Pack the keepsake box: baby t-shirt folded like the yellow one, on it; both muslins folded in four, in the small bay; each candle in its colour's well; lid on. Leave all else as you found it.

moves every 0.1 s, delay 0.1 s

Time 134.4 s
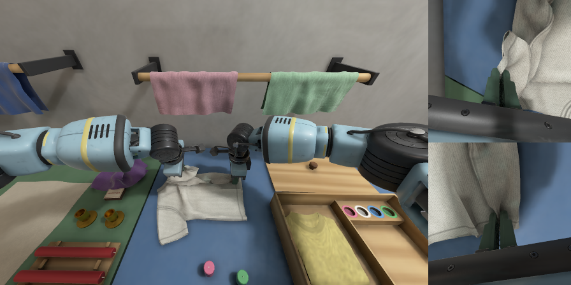C538 R517617340500600500501500600004e579541298 L467603345500591542499542409004e397539291 E500538

hold
R500500499
hold
hold
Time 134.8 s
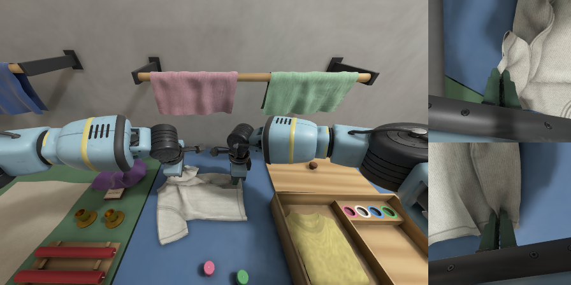C538 R517617339500600500501500600004e579541298 L467603345500591542499542409004e397539291 E500538

R502496500504500500495e505491498 L500494499501500500500
R504491499508500500500 L500489497502500500500
R505487498510500500500 L500484496503500500500
R506486498511500500500 L500484495
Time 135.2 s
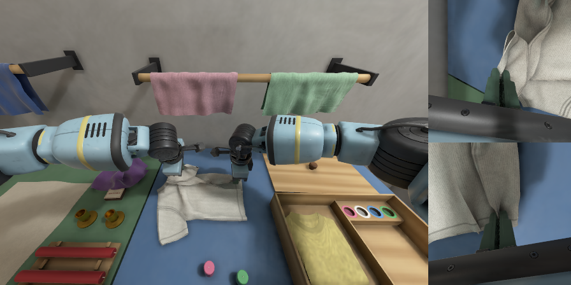C538 R519614339500600509501491600003e583537297 L467599344500590544499544410004e396537290 E500538

R506483498512500500500 L500481495502500500500
R506481497512500500500 L501479493502500500500
R506479495509500500500 L501476491501500499500
R507477494505500500500 L501475489498501498500
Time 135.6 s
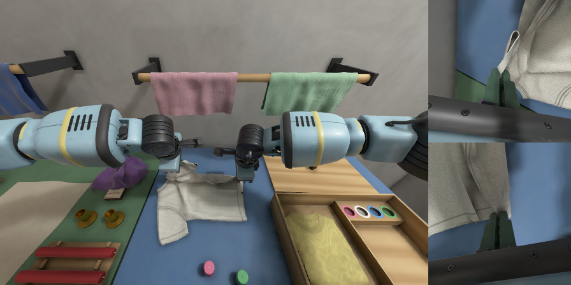C538 R521606337500597525501475597003e589531294 L467590341501589546499546411004e394533289 E500538

R507474492502500501500 L500472487496501498500
R508471489501500502500 L501470485495501498500e496482494
R508469486500499502500 L502467482495501498500
R507467484500499502500 L503465480495500497500
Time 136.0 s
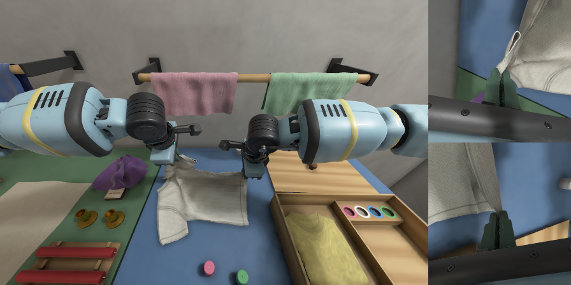C538 R525594333497596528501472596003e596525290 L467577335504592540499540408004e392526286 E500538

R506466482499500502500 L502465478494500497500
R505465481499500502500e513481486 L501464478494501497500
R505464479497500502500e511481486 L502464477493501497500
R504463477494500502500e510483487 L502463476492501497500
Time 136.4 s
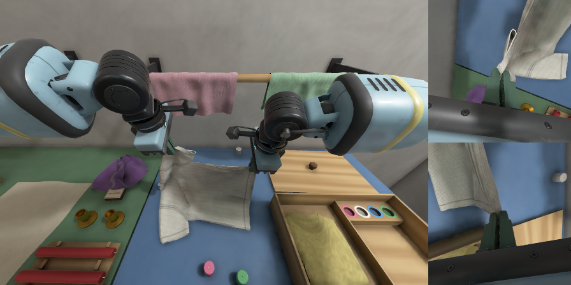C538 R527581326495596526502474596003e601519286 L468563326508594533500533406004e390521284 E500538

R504462475493499502500 L502462475492501497500
R503464473493499501500 L502463474491501497500e499482492
R503464472493499501500 L502464473491501497500
R502464472494500502500 L502465473492501497500
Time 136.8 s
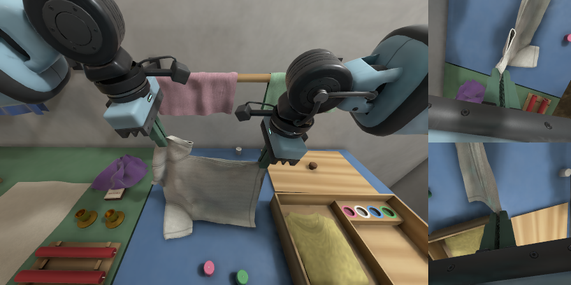C538 R528565315492598517502483599003e605512280 L469547315513597521500521402004e390514281 E500538

R502467474494500502500 L501467475492501497500
R502469475493499502500 L501469476492501497500
R501471477493499501500e503497496 L501472477493500497500
R501474478494500501500e501498498 L501475478493500497500
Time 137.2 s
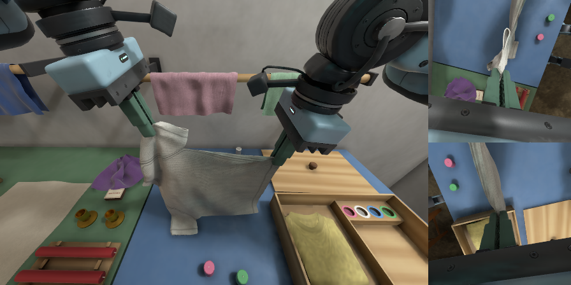C538 R529549302489599507501493600003e608507275 L469532303518598509500509400004e391508278 E500538

R501476479495500501500e500494496 L501477479493501497500
R501477480495500501500e500491494 L501479481494501496500
R501479481495500501500 L501481482495501497500
R501481483495499501500 L501482483495501497500
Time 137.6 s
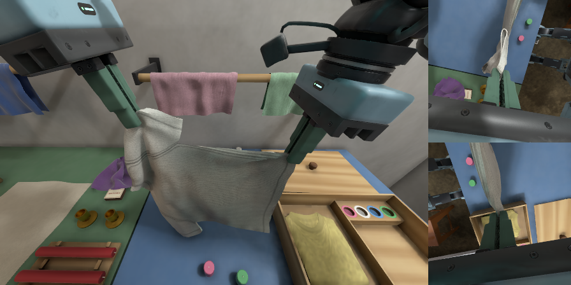C538 R530539294488599500501500600003e608504273 L470522295523597500499500400004e391505276 E500538

R501483485495499501500 L501484484495501497500e500493495
R500485486495500501500 L500486486495500498500e499494495
R500487487496500501500 L500487487495500498500e500494496
R500488488497500501500 L500490489496501498500
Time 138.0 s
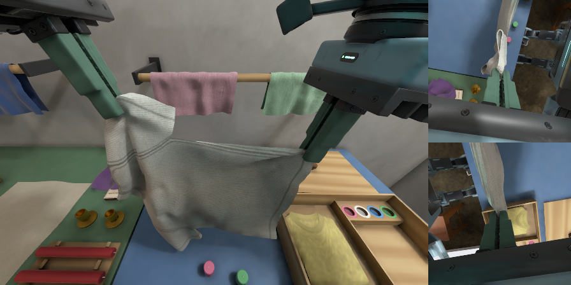C538 R530533288487599494501506600003e608503272 L470516289526596494498494400004e391502274 E500538

R500493493498500500500 L500494493
L500498498499500500500
L500500500
hold
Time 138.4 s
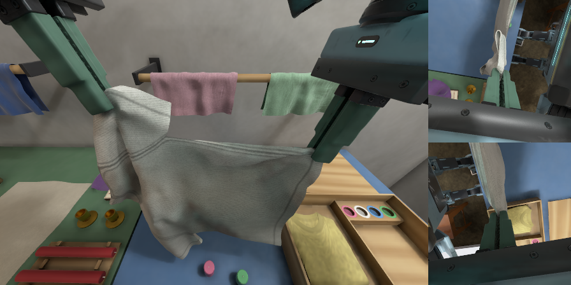C538 R530531286486599492501508600003e608502271 L470514287527596491498491400004e391501274 E500538

hold
hold
hold
hold
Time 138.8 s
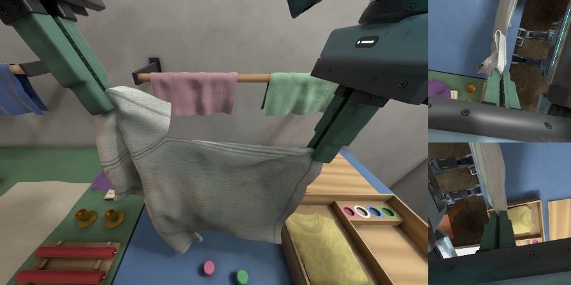C538 R530531286486599492501508600003e608502271 L470514287527596491497491400004e391501274 E500538

hold
hold
hold
hold
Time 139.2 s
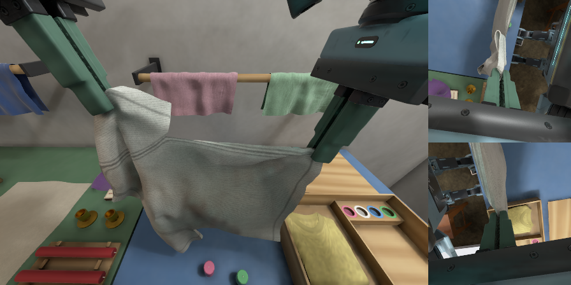C538 R530531286486599492501508600003e608502271 L470514287527596491497491400004e391501274 E500538

hold
hold
hold
hold
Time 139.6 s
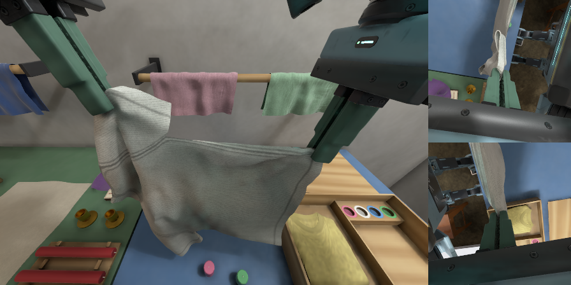C538 R530531286486599492501508600003e608502271 L470514287527596491497491400004e391501274 E500538

hold
hold
hold
hold
hold
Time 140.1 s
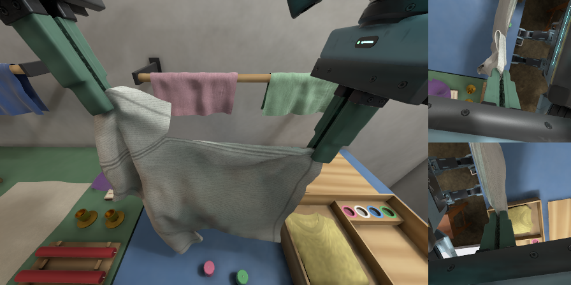C538 R530531286486599492501508600003e608502271 L470514287527596491497491400004e391501274 E500538

hold
hold
hold
hold
R500500494498500501500 L500500494498500499500
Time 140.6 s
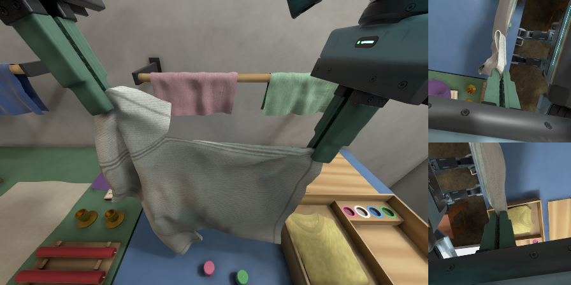C538 R530531286486599492501508600003e608502271 L470514287527596491497491400004e391501274 E500538

R500500489496499501500 L500500489496500499500
R501501486495499500500 L500500486495501499500
R501502486495500500500 L499500486495501499500
R501502486494500501500 L499500486494501499500
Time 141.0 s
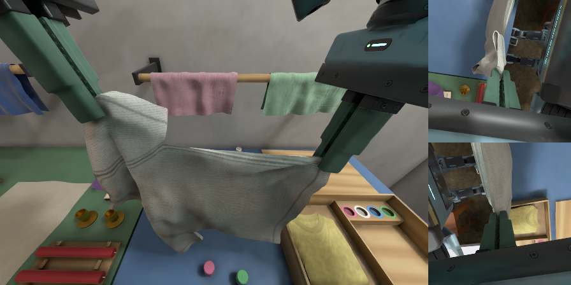C538 R530531280486598486500514599003e609502271 L470514281528595485496486401004e389502274 E500538

R500502486494499501500 L500500486494501499500
R500503487494499501500e503501498 L500500487494501499500
R500504487494500501500 L500501488493500499500
R500507488494500501500 L500505488494500499500
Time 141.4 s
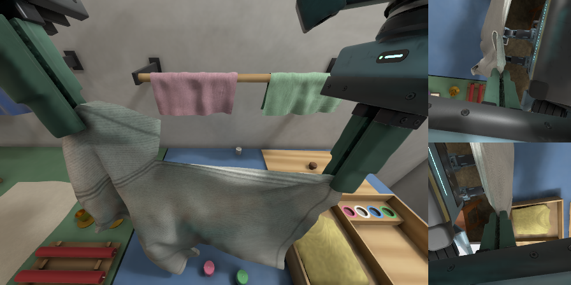C538 R530532275484596477499523597003e610503270 L470515276530592476496477403004e388504274 E500538

R500511489495500500500 L500510489496501499500
R500515493 L500514493497501500500
R500517498 L500517498e496505500
R500519508501500499500 L500519508501500502500
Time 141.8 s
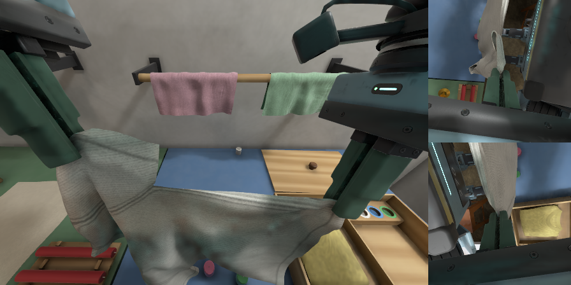C538 R531538272484595473499527596003e612506271 L470520273530591472494472404004e386507274 E500538

R500520517503500498500 L500520517504500503500
R500522522505500498500 L500522522505500503500
R500522524506500499500 L500523524505499503500
R501523524506500498500e499505504 L500522523506499504500
